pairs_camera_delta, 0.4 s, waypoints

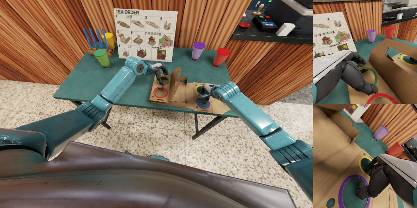R 288 -44 651, 0 50 87, 15 -86 49, 24, tips 16 20 107, 16 74 108, 6 44 74. L 49 -155 631, 54 53 66, -25 84 -48, 77, tips 15 0 124, 21 -93 125, 5 -92 124. Base. Camera 533, 0 -51 -86

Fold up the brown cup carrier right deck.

R: position x=+0 y=+2 z=+3 rotation rx=-0.3 ry=+0.0 rz=+0.0 grip=-8 thumb thumb_x=+1 thumb_y=+5 thumb_z=+0 index index_x=+1 index_y=-7 index_z=+0 middle middle_x=+0 middle_y=+0 middle_z=+0 | L: position x=+0 y=+5 z=+5 rotation rx=-1.1 ry=-0.3 rz=+0.4 grip=+2 thumb thumb_x=+0 thumb_y=+0 thumb_z=+0 index index_x=+0 index_y=+0 index_z=+0 middle middle_x=-3 middle_y=-4 middle_z=+2 | base forward=+0 left=+0 turn_left=+0.0
